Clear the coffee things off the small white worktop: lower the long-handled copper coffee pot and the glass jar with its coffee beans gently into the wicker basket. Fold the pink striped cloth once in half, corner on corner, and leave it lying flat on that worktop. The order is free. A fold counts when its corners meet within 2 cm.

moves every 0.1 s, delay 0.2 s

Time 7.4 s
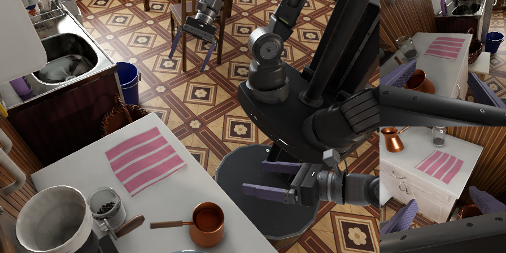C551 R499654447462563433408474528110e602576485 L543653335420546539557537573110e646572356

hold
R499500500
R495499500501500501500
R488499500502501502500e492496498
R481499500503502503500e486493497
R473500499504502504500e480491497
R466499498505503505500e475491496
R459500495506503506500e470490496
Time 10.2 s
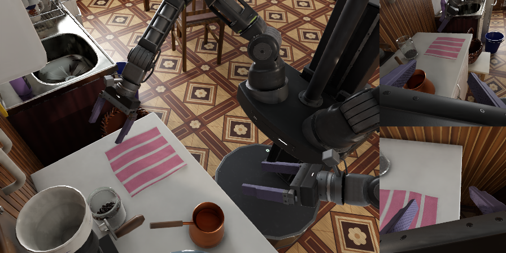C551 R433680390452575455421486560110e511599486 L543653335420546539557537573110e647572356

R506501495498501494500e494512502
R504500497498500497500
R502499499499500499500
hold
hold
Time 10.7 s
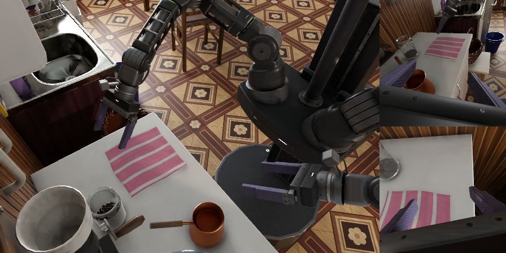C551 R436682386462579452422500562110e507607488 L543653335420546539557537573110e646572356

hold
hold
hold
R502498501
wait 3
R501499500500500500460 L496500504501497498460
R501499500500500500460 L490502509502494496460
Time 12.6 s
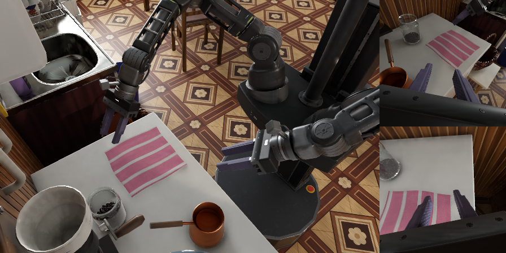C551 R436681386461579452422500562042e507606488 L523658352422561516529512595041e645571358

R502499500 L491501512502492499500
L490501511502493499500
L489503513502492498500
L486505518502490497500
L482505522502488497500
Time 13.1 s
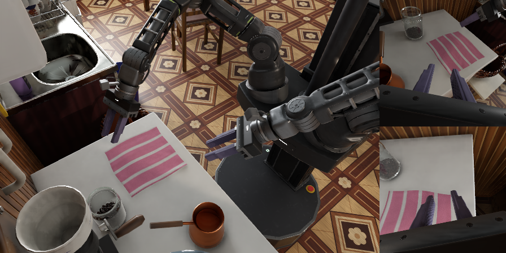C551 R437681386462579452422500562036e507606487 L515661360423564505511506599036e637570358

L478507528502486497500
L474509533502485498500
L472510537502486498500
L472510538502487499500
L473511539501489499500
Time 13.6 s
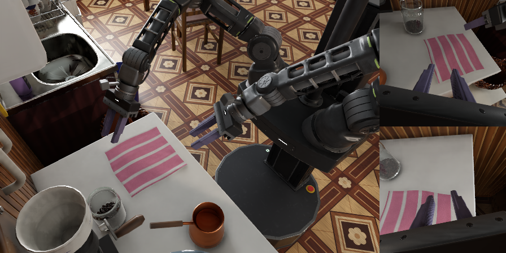C551 R437681386462579452422500562036e507606487 L503665373428568490488502599036e619569362

L474512540500491499500
R501499500 L474512539500494500500
L474513539500496501500
L475515537501497500500
L476516534501498500500e470521527
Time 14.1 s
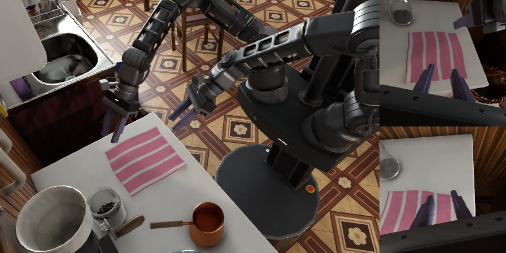C551 R436681386462579452422500562036e507606487 L488672395433571477468501595036e593575375

L481516523
L488514513
L494508505
hold
hold
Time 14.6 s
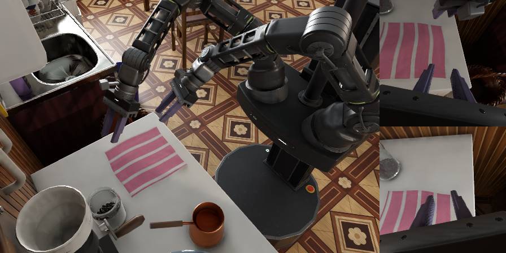C551 R436682386462579452422500562036e507606487 L476682410434571475465500594036e578585387

hold
hold
hold
L502498499
hold
hold
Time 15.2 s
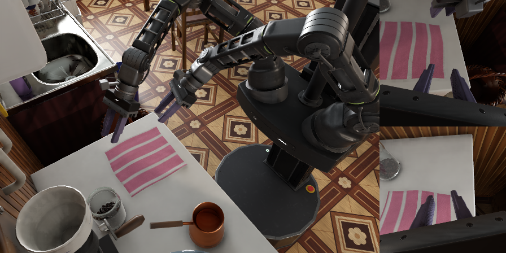C551 R436682386462579452422500562036e507606487 L475682411434571476465500594036e578586387

L502499500
hold
R501501499500500500492 L500501499500500500492
R499506497 L497506498
R497511495 L494511497
R496513494 L493512496
R496513494 L493512496
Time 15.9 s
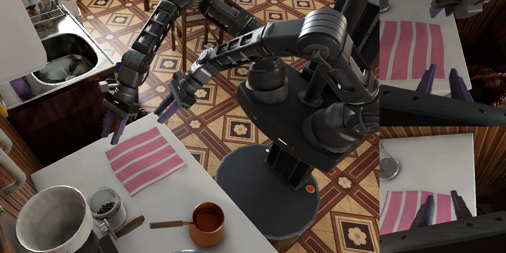C551 R436684385462579452422500562036e506607487 L474684410434571476465500594028e577586387

R497513494 L493512497
R497513495 L494512497
R498512496 L496511497
R498510498 L498510498
R500508498 L499508499
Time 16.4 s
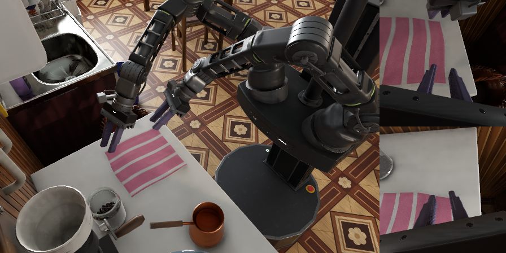C551 R433692382462579452422500562028e503612483 L470691408434571476465500594028e572591388

R501507499 L500507499
R501506499 L500506499
R501505499 L501505500
L501503500
hold
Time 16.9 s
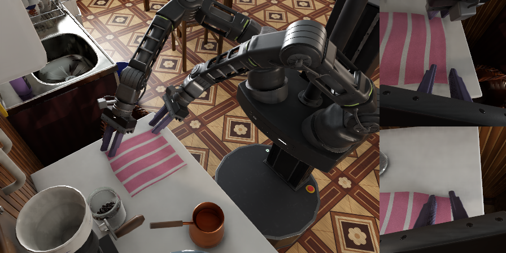C551 R433696381462579452422500562028e501615482 L469696408434571476465500594028e570594389

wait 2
R502501500 L502500500
R502502500 L502501500
R501503500 L501501500
R501504500 L501502500
R502505500
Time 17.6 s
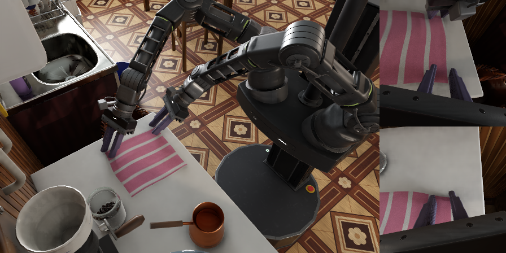C551 R433697381462579452422500562028e501615482 L469697408434571476465500594028e569595389

L501502500500500500500
hold
hold
R502504500500500499490 L501502500500500500490
R502504500500500499490 L501502500500500500490
R502504500500500499490 L501502500500500499490
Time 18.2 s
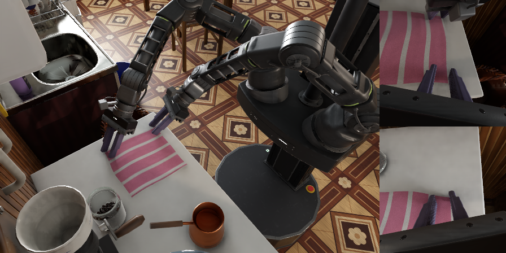C551 R433697381461578452422500562028e501615482 L469697408434570475465500594028e569595389

L501502499500500499490
L502502499500500500491
R502504500501500499490 L502502499500500500491
R502504500501500499491 L502502499500500499492
R502504500500500499491 L502502500500500499495
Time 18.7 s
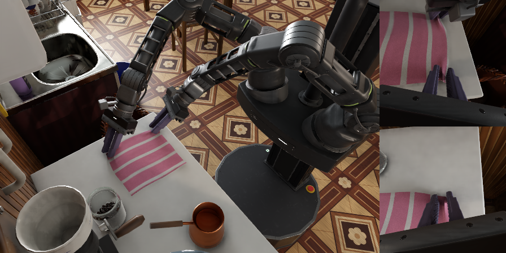C551 R433697381461578451422500562018e501615482 L469697408433570475465500594012e569595390

R501504500500500500491
hold
R502504500501500499495
R502504500501500499495
hold
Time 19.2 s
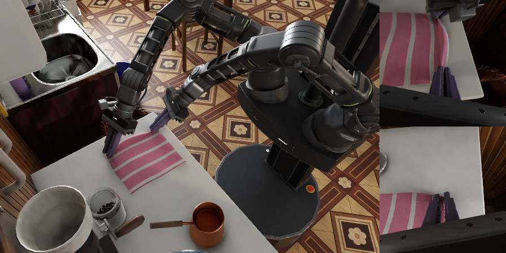C551 R433697381461578451422500562005e501615482 L469697408434570475465500594003e569595390

hold
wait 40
R504495497500500499500 L505493497
R507486492 L507484493
R510476488 L509476489501500500500
R512473486499500500500 L512475486
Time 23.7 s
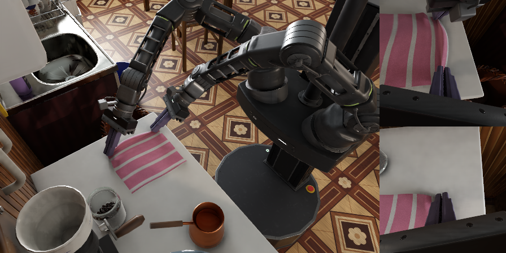C551 R433696380462579452422500562002e501615482 L470695407434571475465500594002e570594389

R513475484 L513476484
R513478483 L513478483500500499500
R515481480500500501500 L515482481
R517486478 L517487479
R518494477499500501500 L518494477
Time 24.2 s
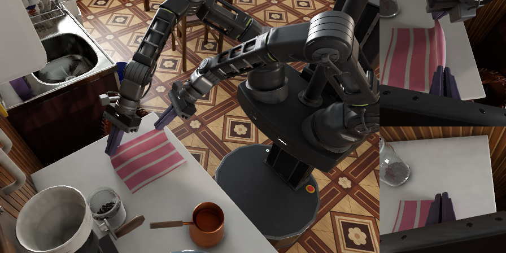C551 R439683372462578451422501562002e503608478 L476682398434571476465500594002e579585381

R518501477 L518501477
R518507477 L518508478500500499500
R517511478499500500500 L517513479
R514513483e495507488 L514513483
R511512488e495508490 L511512488
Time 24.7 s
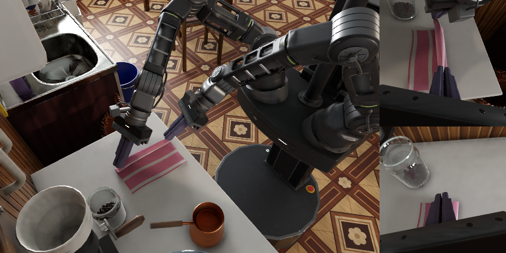C551 R448683359461578451422501562002e503606470 L485683386435572476465500594002e587579374

R509511490 L509511490
R508509491 L508511491
R507510492500500501500 L507511492
R507511492 L507511493
R506510493 L506511493
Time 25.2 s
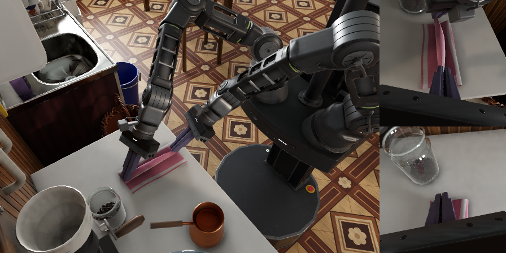C551 R453690353461577450422501562002e501609464 L490690380435572476465500594002e587579371

R505509494 L506510494501500500500
R504505496499500500500 L504505497
L502501499
hold
hold
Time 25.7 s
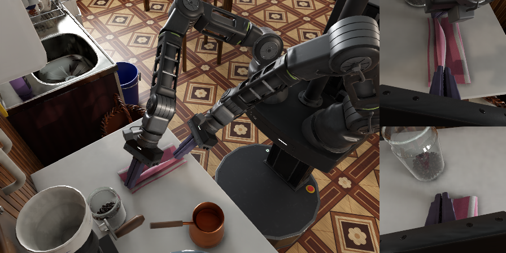C551 R456695350461577450422501562002e500611461 L492694377435572477465499594002e586581369

R501500500500500500514 L501499500500500500514
hold
hold
L502499500
hold
hold
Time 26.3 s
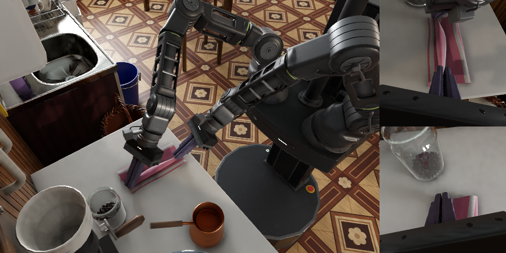C551 R456695350461577450422501562002e500611461 L492694377435572476465499594008e586581369

hold
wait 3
R502499499 L501499499
R504499495 L504500495
R507500491 L508501490
R509500489 L510501489
